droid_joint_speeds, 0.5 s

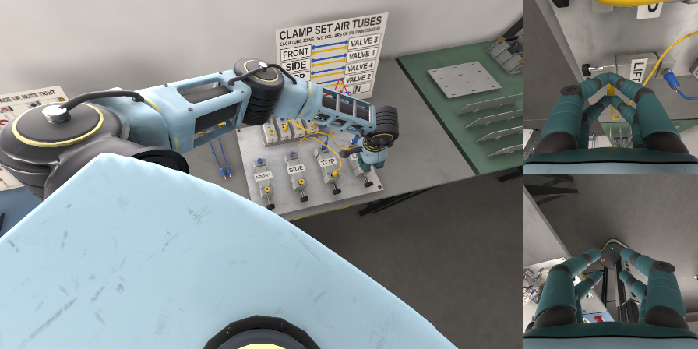R joints 102 75 -97 66 -83 102 -43, 444 -546 354, -8 12 -99, -83 -56 0, 25, tips 19 -20 131, 19 21 131, -19 20 131, -19 -21 131. L joints 69 1 -97 58 -111 55 107, 545 -76 116, 23 -22 -95, 73 69 2, 0, tips 19 3 132, 19 -8 133, -19 -6 132, -19 6 132. Torso joints 876. Base. Head 35 67. Camera 102 31 711, 32 23 -92, 58 -81 0

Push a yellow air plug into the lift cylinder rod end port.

[0.00, -0.01, 0.00, -0.01, 0.00, 0.00, 0.00, 0.78, 0.000, 0.000, 0.000, 0.000, 0.000, 0.000, 0.000, 0.000, 0.000, 0.000, 0.000, 0.000, -0.01, -0.01, 0.00, -0.03, 0.00, -0.01, -0.02, 1.00, 0.000, 0.000, 0.000, 0.000, 0.000, 0.000, 0.000, 0.000, 0.000, 0.000, 0.000, 0.000, 0.000, 0.000, 0.000, 0.000, 0.00, 0.00]
